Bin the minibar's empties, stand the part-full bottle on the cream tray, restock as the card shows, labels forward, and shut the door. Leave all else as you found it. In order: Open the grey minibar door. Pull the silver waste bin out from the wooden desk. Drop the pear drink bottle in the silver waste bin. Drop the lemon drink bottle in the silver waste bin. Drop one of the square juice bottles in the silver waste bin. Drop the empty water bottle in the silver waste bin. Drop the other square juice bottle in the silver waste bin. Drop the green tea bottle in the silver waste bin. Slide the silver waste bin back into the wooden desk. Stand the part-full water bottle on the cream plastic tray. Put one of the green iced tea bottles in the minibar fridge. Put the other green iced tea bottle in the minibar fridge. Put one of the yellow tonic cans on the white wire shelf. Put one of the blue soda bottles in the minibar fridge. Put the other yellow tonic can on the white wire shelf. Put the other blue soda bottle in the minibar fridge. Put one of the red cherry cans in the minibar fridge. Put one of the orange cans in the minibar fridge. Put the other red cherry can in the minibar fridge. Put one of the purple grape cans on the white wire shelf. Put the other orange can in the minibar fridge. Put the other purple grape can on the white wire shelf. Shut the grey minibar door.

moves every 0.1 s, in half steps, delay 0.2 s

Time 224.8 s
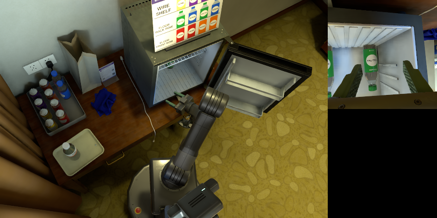C567 R534864412429542556438500422065e565748354

R397464420490478483500
R394468425490476483500
R389472431490476483500
R388476440488478482500
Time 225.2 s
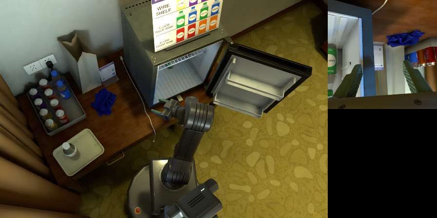C567 R512856395427555541452501412065e548738332

R383480447491478481500
R380484454494478481500
R377488459492478480500
R376490464492480480500
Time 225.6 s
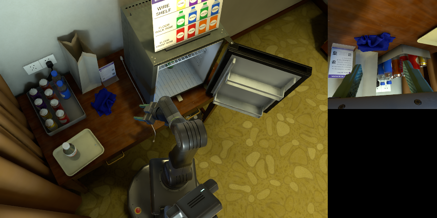C567 R487852384431568525467501406065e541735316

R376494468494480481500
R375496472496480482500
R375496475497480480500
R376496474497480480500
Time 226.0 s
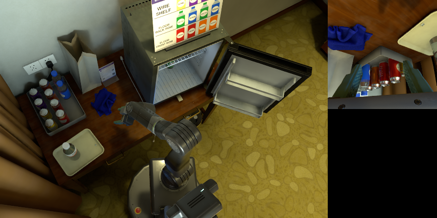C567 R459851377439579512482500402065e533736318

R378496475497480480500
R379498478498482479500
R378500482499484477500
R378502485499486477500
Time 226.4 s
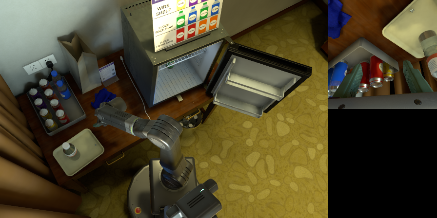C567 R432850372452588502496500400065e515740323

R379504490500488476500
R380506496501490474500
R380510503502494472500
R384514508502498472500
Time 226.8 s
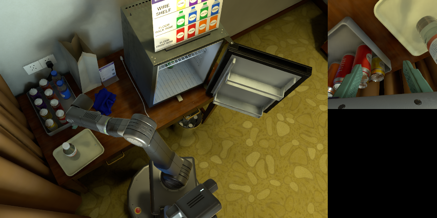C567 R405851370470595498506500400065e492751327

R393518512501502474500
R402518517501504474500
R419526514501502478500
R441542510502502484500
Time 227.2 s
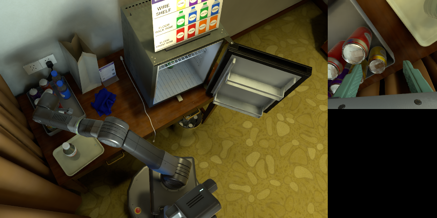C567 R381855372492600499505500400065e466774331

R465550507501502491500
R486550502
R498534499
R501514498
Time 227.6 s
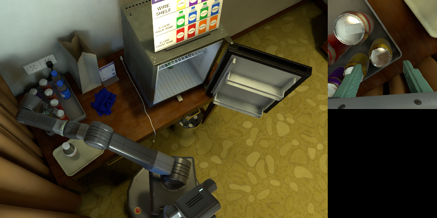C567 R372866374501600500504500400065e454792333

hold
R503498500
hold
hold
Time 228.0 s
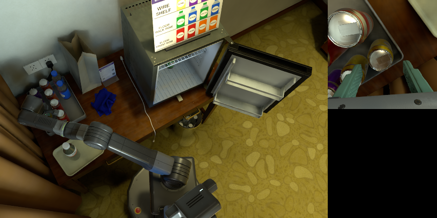C567 R372868374500600500504500400065e454792333

hold
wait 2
R503496500
hold
R503498500
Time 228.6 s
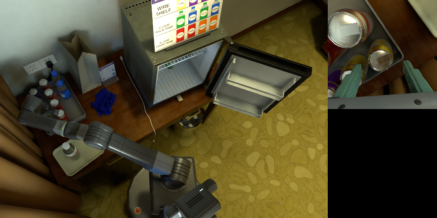C567 R372868374500600500504500400065e454792333

hold
R503502500
R504516501
R505532503
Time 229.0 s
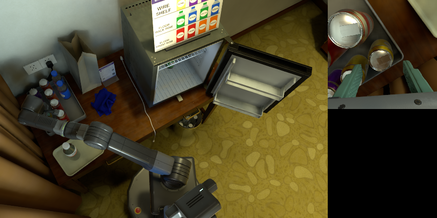C567 R372868374500600500504500400065e454792333

R505548503
R503558502
R503552500
R501538498
